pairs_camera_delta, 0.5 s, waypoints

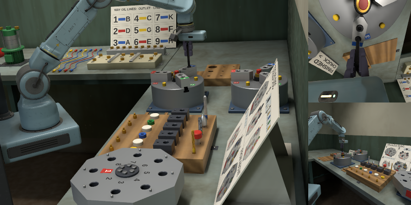R 135 -200 1772, 10 93 35, -92 -5 39, 7. Base. Camera 622, -9 -93 -35

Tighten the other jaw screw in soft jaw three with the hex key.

position x=+6 y=+0 z=-2 rotation rx=+5.9 ry=+59.9 rz=+22.2 grip=-7 | base forward=+0 left=+0 turn_left=+0.0
